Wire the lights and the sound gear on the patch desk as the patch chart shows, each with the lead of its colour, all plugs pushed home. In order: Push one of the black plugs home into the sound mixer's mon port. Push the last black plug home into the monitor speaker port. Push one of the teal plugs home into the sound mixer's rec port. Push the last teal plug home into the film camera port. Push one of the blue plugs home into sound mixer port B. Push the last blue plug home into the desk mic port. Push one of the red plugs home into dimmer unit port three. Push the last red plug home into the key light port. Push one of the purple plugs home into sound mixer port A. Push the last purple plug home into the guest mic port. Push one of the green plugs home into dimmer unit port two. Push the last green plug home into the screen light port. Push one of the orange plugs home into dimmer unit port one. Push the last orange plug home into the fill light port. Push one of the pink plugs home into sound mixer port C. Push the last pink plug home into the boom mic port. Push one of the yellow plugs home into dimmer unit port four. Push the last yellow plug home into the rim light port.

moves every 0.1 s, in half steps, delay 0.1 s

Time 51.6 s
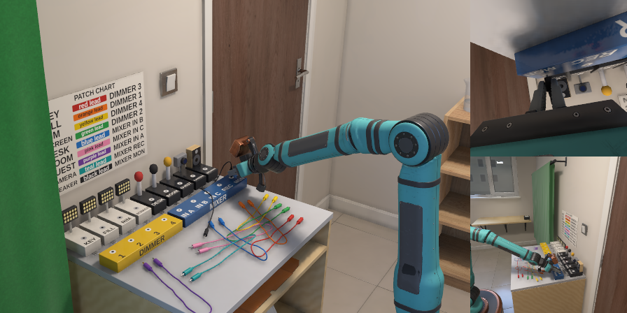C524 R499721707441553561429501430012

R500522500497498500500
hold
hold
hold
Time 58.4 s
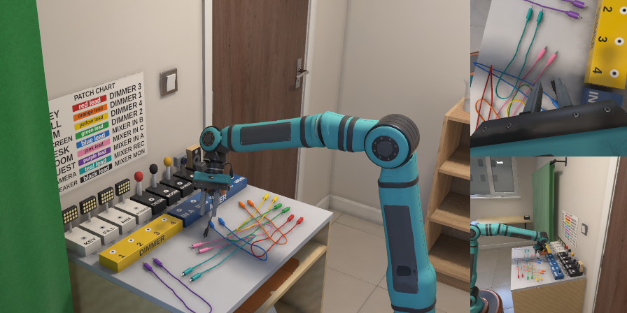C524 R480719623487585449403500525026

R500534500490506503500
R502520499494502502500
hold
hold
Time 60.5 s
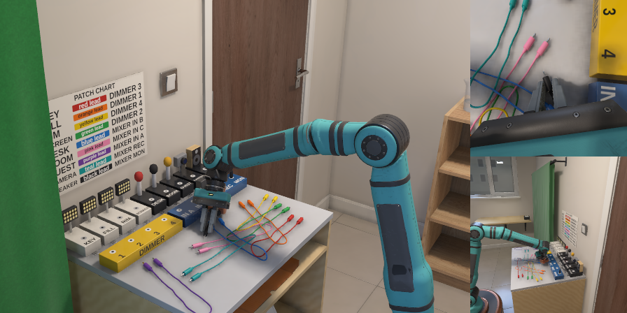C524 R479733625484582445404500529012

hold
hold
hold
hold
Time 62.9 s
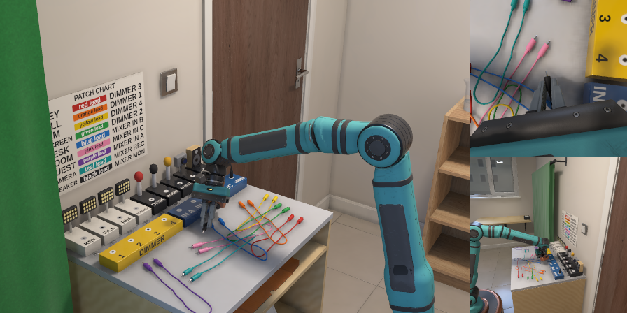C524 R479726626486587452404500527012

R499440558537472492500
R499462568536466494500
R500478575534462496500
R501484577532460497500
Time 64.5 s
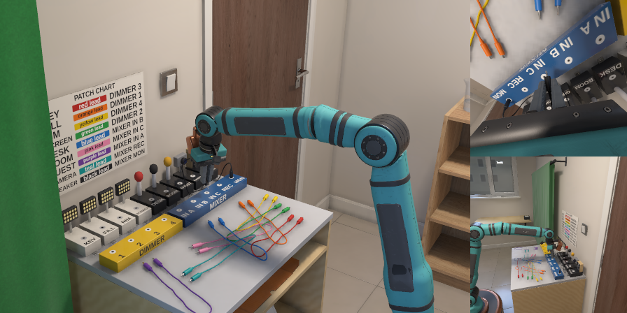C524 R477711675488597519417500444012

R499490579524458521500
R498488579523458523500
R499488581522458524500
R498488579520460525500
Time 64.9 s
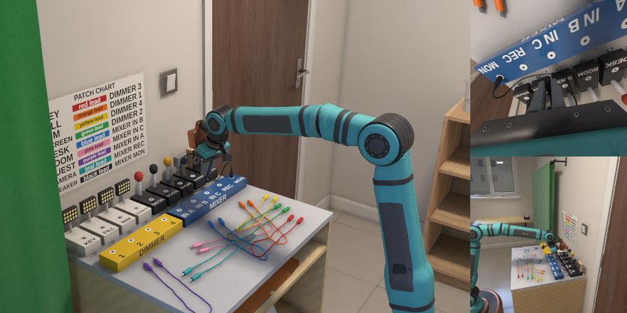C524 R476710688472592526432500426012

R498488581519460526500
R499486581519460526500
R497486581517460527500
R497486580516460528500
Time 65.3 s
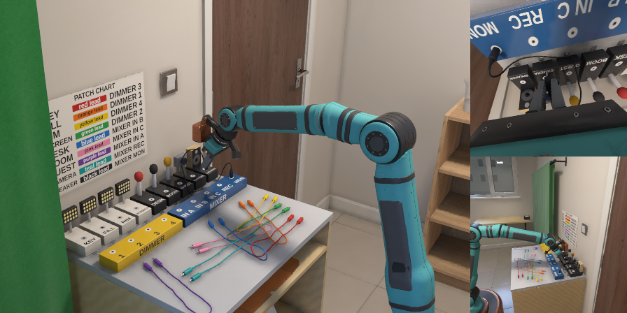C524 R475709700453584526451500413012

R497486580514460529500
R498488581512460530500
R497492580511460530500
R496496578509460531500
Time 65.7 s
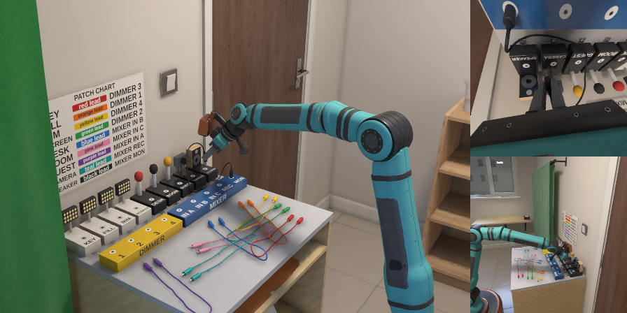C524 R474707713436574519471500404012

R496512570507464529500
R498528560504470526500
R499542539503480518500
R501544520501488510500
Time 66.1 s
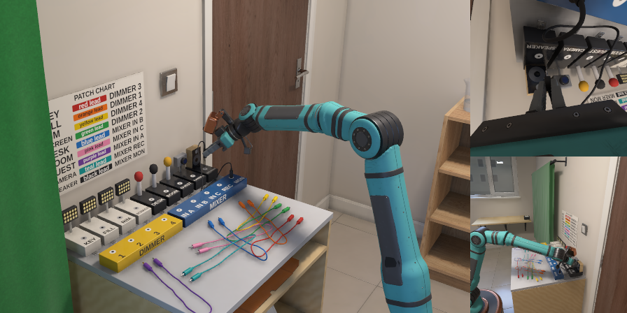C524 R474711724423564509489500401012

R501534506
R502522500
hold
hold
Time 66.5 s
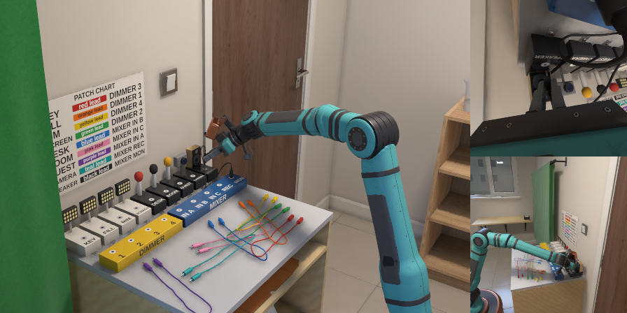C524 R474716725422562507491500400012

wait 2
R500504498500500498500
R502510498500500496500
R502514498
R502512498
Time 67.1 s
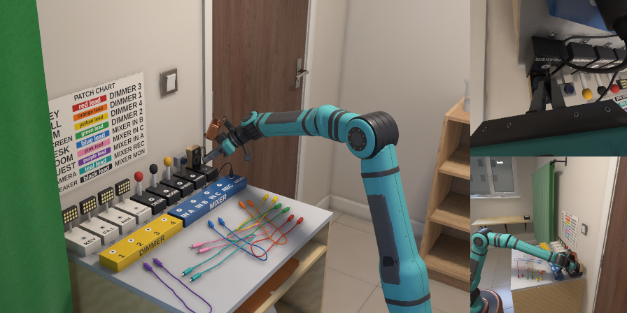C524 R474717725423563507491500400012

R502510498
R500508500
R502506500
hold
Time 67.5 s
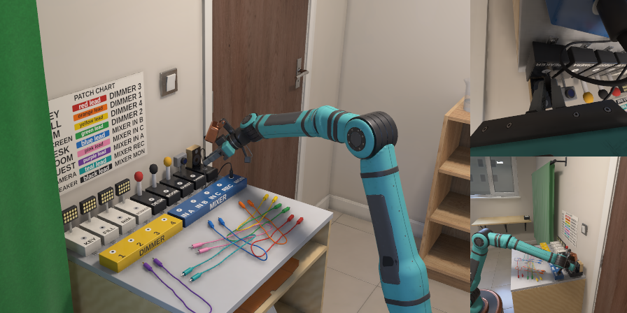C524 R474719725423564507491500400012

hold
hold
R500510500
R500520500
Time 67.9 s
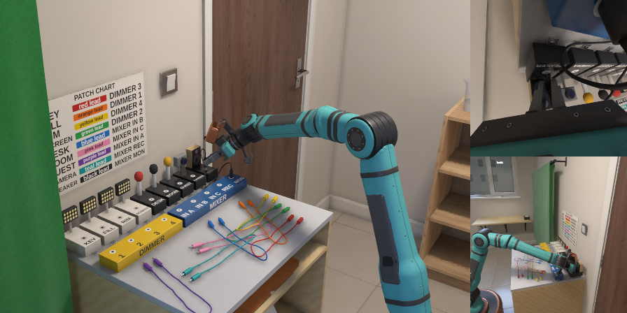C524 R474719725423563506491500400012

R500528500
R500528500
R502526500
R500522500
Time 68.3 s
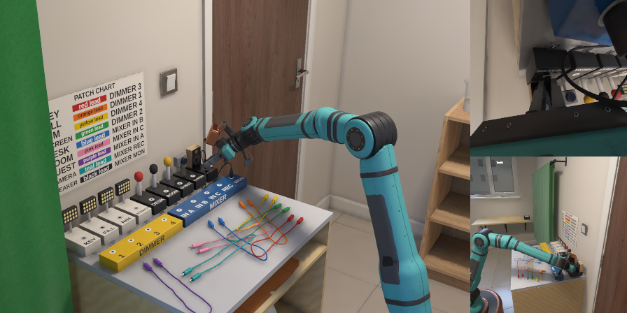C524 R474722725422563507492500400012

hold
hold
R502506500
R502496500
hold
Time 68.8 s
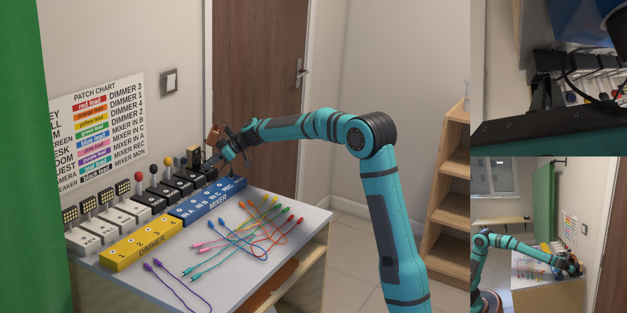C524 R474722725422562507491500400012

hold
hold
R502498500500500500515
hold
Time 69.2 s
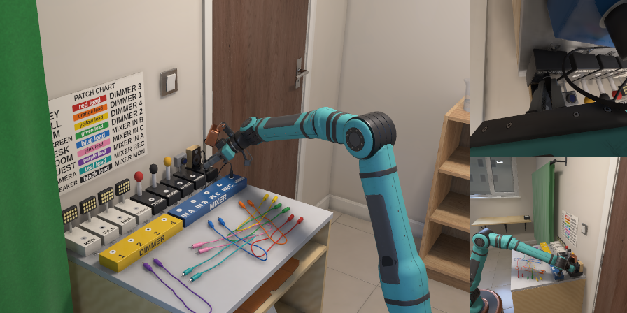C524 R474722725423564506492500400013

hold
R502496498
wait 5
R500496498
hold
hold
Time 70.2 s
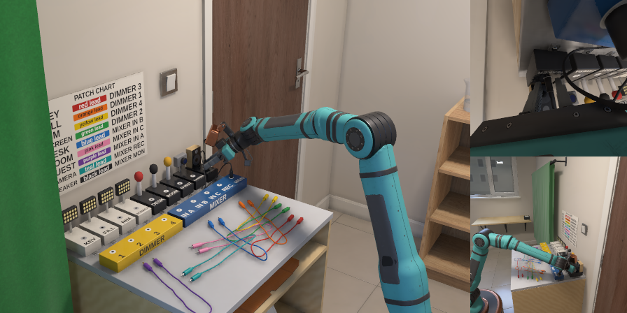C524 R474722725423564506492499400027

R526458496502500496500
R547422490501500492500
R552388472499502484500
R538388449498506476500
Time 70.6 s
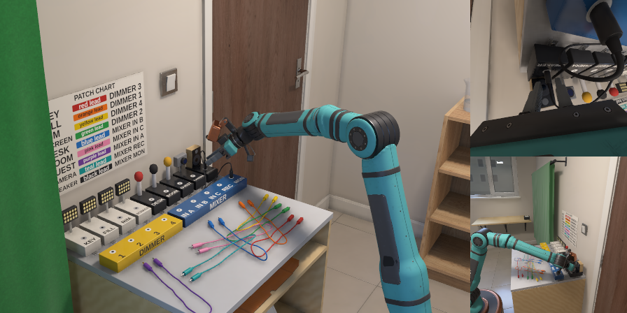C524 R479713723425566506491500400027

R521410416496510472500
R512438388497512470500
R512460366497514472500
R512472357497516476500
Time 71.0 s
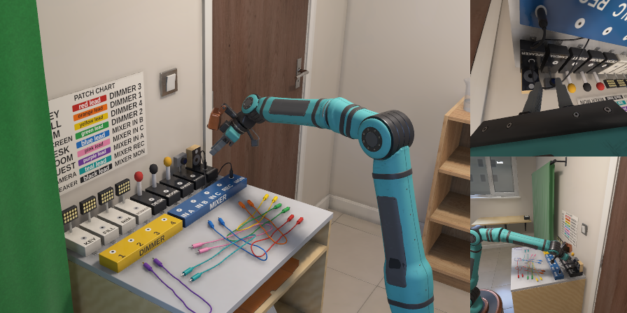C524 R481701708437577509486500401027

R511476355497516476500
R512478354494516479500
R512478353493516477500
R513480352493516479500
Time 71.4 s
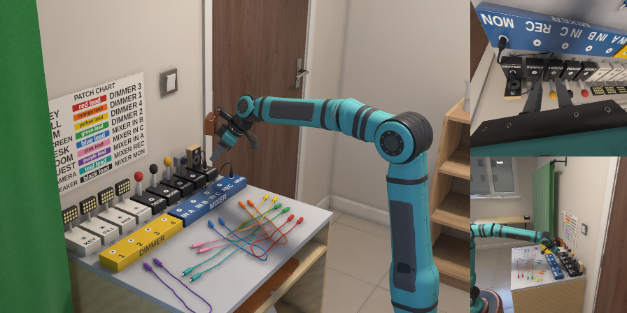C524 R483698685448585512476500403027

R513480351494516477500
R512480352494516479500
R511480353491516478500
R512480352491516478500
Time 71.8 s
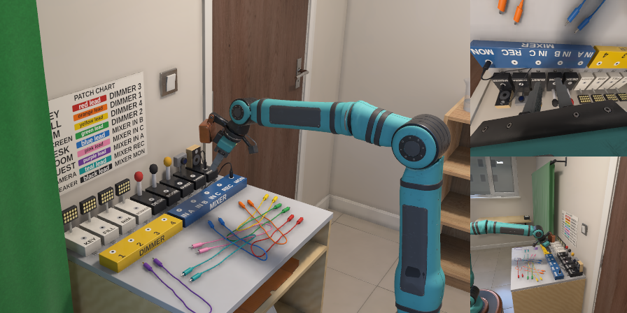C524 R484696664459590514469500405027

R513480352490516478500
R513478350490516478500
R512478351489516478500
R510480350489516479500
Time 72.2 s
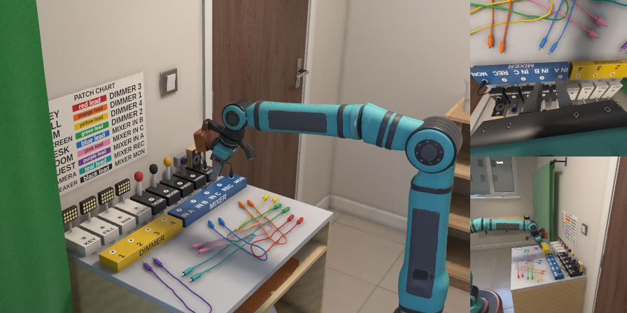C524 R486693637473595513459500409027

R511480350488514479500
R511480348488514479500
R513478348487516479500
R512478351487516480500
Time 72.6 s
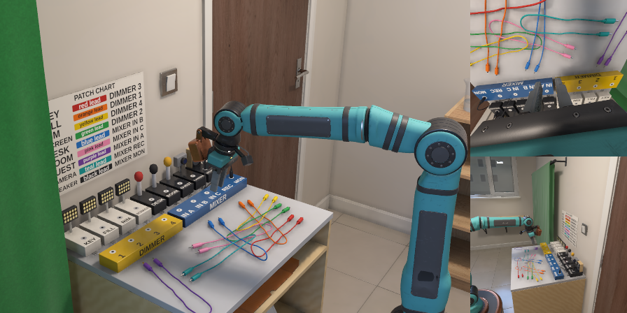C524 R488690613485598509451501413027

R510480362487514482500
R509482378488512484500
R508486403490510487500
R508490428492508491500
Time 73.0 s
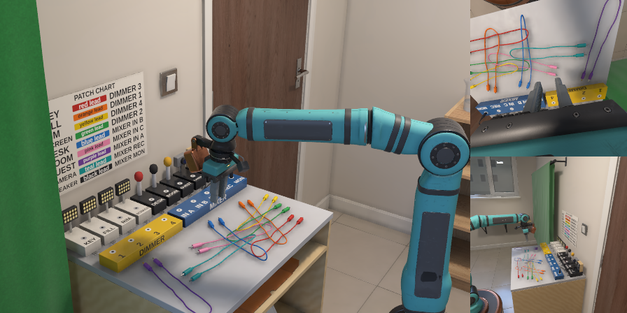C524 R489687593494600505444501417027

R505492453494504494500
R504494473
hold
hold
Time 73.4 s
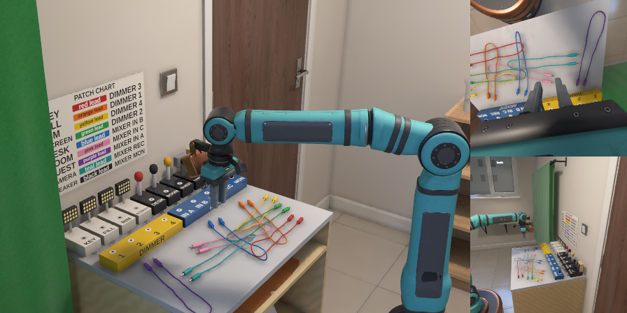C524 R489686587497600503443500418027

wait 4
R503498501
R504498502
hold
hold
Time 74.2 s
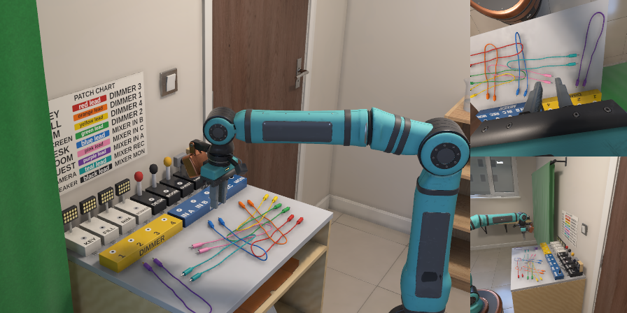C524 R489686587497600502443500418027

hold
hold
R501502494498510497497
R499508491497518495500
R494518485493532493500
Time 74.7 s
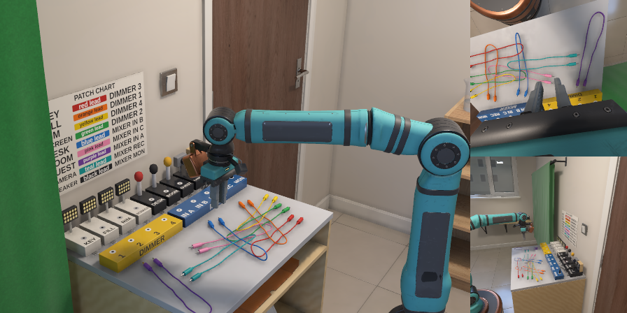C524 R489687587498600501440500420024

R491524482491540492500
R488526479490546490500
R488528478488548490500
R490528479487548490500
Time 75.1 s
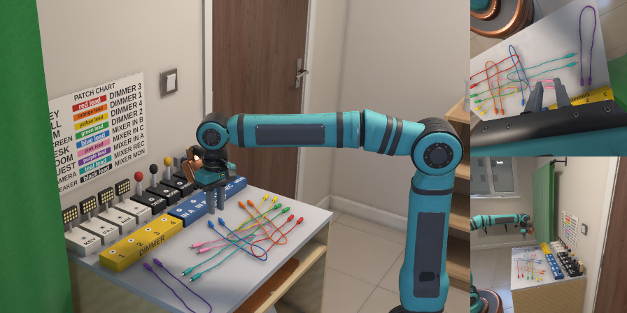C524 R487691584503600496423500436024

R489528478486548491500
R488528479486548492500
R488526478485550493500
R487528477485550494500
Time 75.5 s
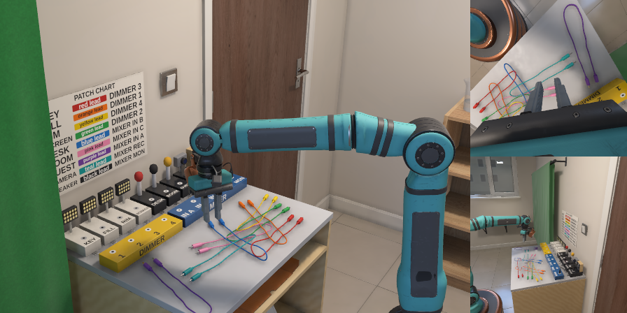C524 R485696580506599487409500459024

R487528479485550495500
R488528479484548496500
R487528480484548498500
R488528479484548499500
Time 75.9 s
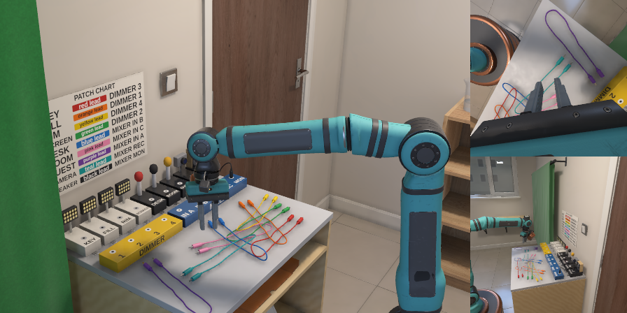C524 R483701577503597477401500486024

R487528480484548500500
R487528481484550501500
R488526480484550502500
R489526481484550503500
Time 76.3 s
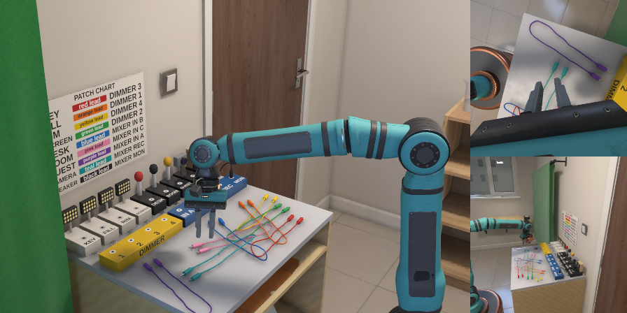C524 R480706574497595470400500510024

R487528480484548504500
R486528480485548505500
R486528481485548506500
R489530481486548507500
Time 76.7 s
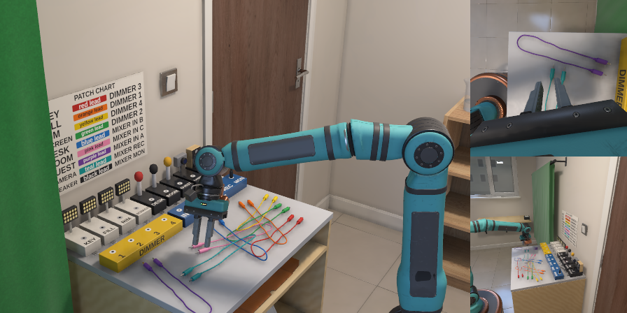C524 R477711571485592464408500539024

R490532482484548509500
R492542484485544510500
R492550486486536511500
R494552492486524512500
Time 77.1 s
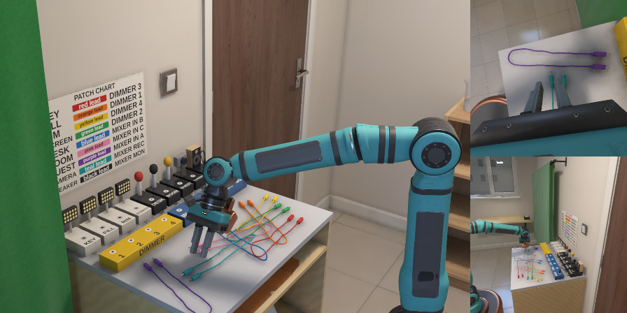C524 R476717568473588462419501559024

R498548494490514510500
R502534499494506508500
R502520499
hold
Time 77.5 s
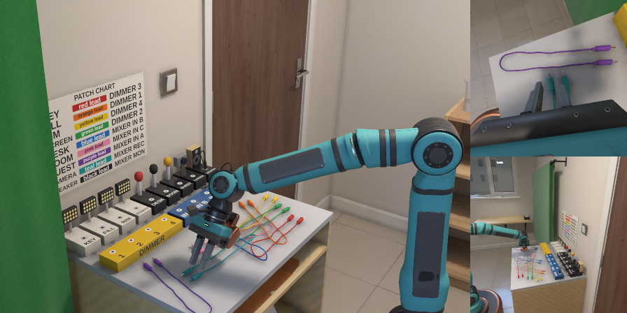C524 R475725567465584459424500566024

R503502500498500501500
hold
R503498500
hold
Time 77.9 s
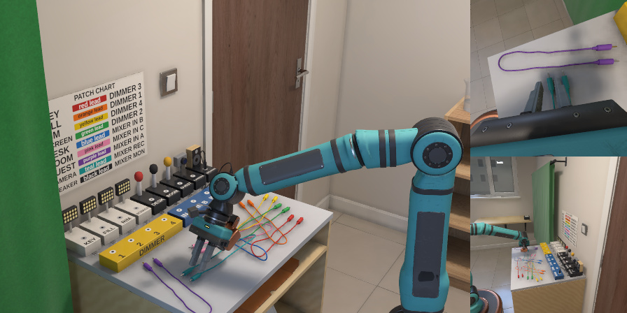C524 R475725568464584459424500566024

hold
R502510499
R500524497
R502536496
R503536497
R502528499
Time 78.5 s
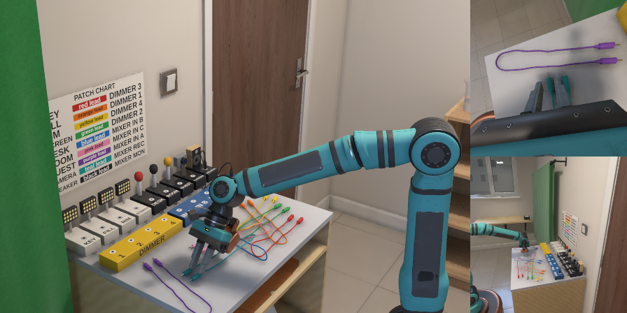C524 R475729567464584459424500565024

R503518500
hold
hold
hold
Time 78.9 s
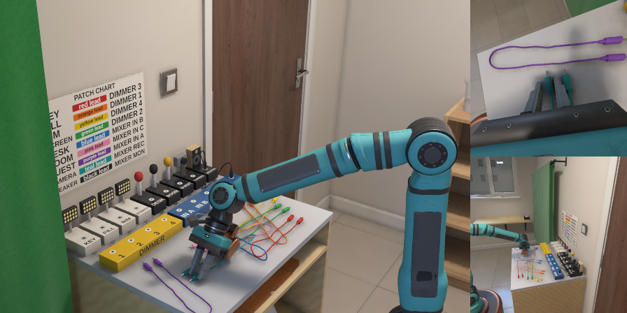C524 R475733567464584459424500565024

hold
R502498499500500500477
hold
hold
hold
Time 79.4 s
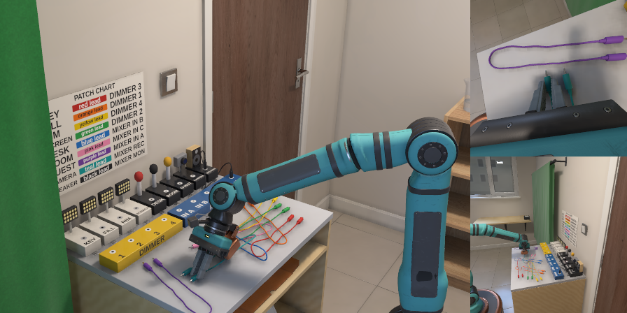C524 R475733567464584459424500566012

hold
hold
R503472500505500496500
R504444502511498491500
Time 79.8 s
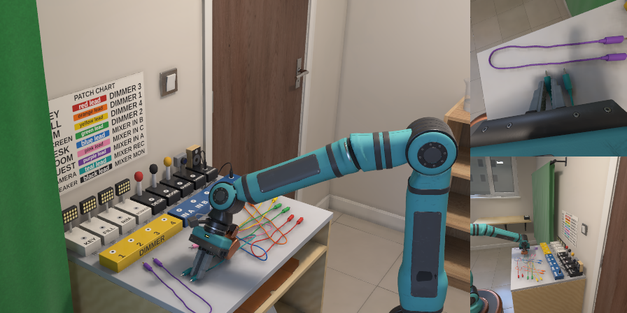C524 R475733567464584459424500566012

R509406508519494486500
R514382517526490481500
R526374530527482479500
R538376546529472479500
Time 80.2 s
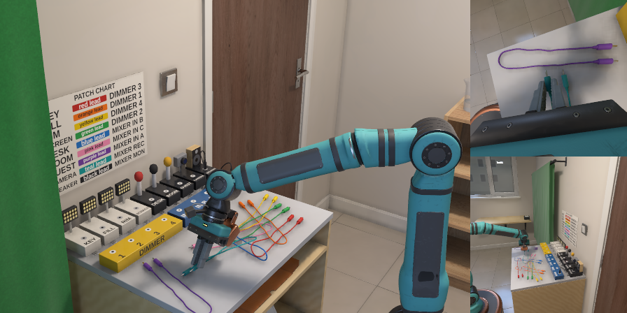C524 R476722568471589465423500564012

R549390558526464482500
R555404566525460484500
R559414572525458486500
R560418572525458488500
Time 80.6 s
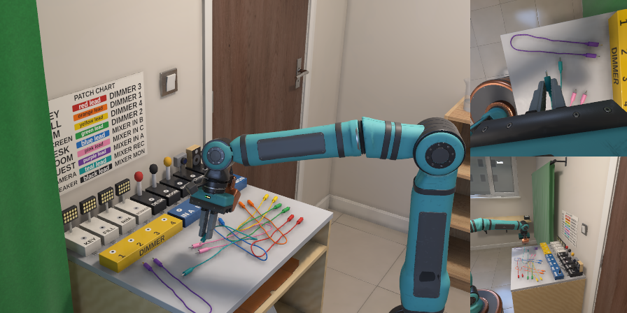C524 R483702578487596476412500547012

R561420572526456489500
R559422573527456491500
R561422574527456492500
R560422572527456494500
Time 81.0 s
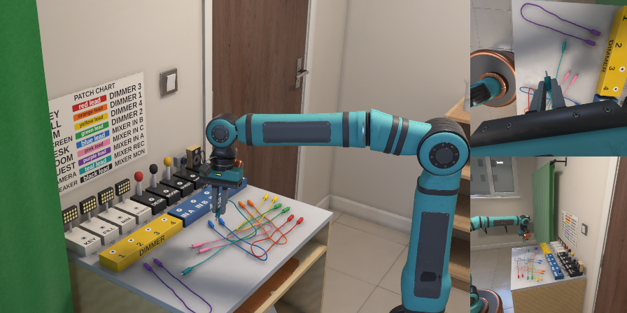C524 R492690589497599488403500525012

R559418571528456496500
R558414570528456497500
R551404563528456499500
R544392554526456501500
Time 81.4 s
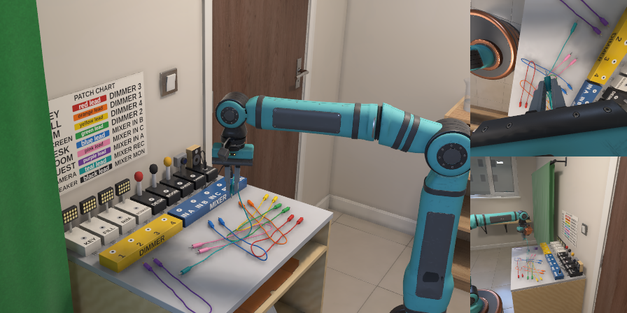C524 R501677601500600503400500501012

R535374541524456502500
R526362528522458504500
R516354514520460505500
R509352506519462506500
